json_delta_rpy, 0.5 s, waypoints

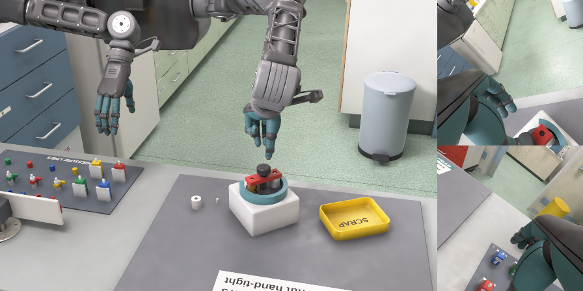R 451 89 176, 0 0 -100, 100 0 0, 96, tips 15 -12 123, 21 106 124, 4 106 125, -13 107 122. L 527 463 189, -1 -1 -100, 89 45 -1, 39, tips 15 -20 125, 23 -74 126, 6 -74 125, -10 -40 66. Camera 1470 642 753, -83 -25 -50, -27 96 -3

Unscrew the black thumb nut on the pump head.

{"right": {"position": {"x": -0.1, "y": 0.2, "z": 0.1}, "rotation": {"roll": 0.1, "pitch": 0.0, "yaw": 0.0}}, "left": {"position": {"x": 11.5, "y": 3.3, "z": -2.0}, "rotation": {"roll": 0.2, "pitch": 0.0, "yaw": -7.8}, "grip": 0.41, "thumb": {"thumb_x": 0.1, "thumb_y": 0.2, "thumb_z": 0.0}, "index": {"index_x": 0.0, "index_y": -0.2, "index_z": 0.0}, "middle": {"middle_x": 0.0, "middle_y": -0.2, "middle_z": 0.0}, "ring": {"ring_x": 0.0, "ring_y": -0.1, "ring_z": 0.5}}}
